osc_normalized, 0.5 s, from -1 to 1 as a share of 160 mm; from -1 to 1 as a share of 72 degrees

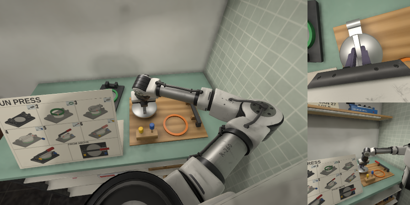R 711 -143 64, 40 -10 -91, -24 -97 0, 16. Base. Camera 244 -27 609, 62 -23 -75, -35 -94 0

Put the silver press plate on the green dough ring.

[-0.004, 0.002, 0.079, 0.000, 0.000, 0.000, 1.00, 0.000, 0.000, 0.000]
